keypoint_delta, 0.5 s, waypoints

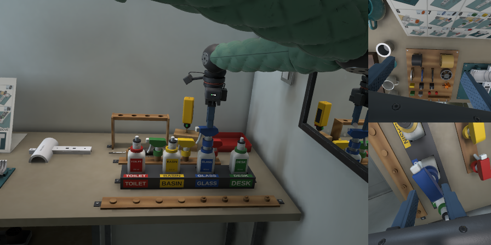R 109 353 966, 0 100 0, 4 0 100, 40. L -959 275 1050, 0 100 0, 100 0 -8, 110. Base. Camera 1383, 2 35 94, 100 -7 0

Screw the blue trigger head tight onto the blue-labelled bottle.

R501530501518500501479500496 L500501500 B500500500
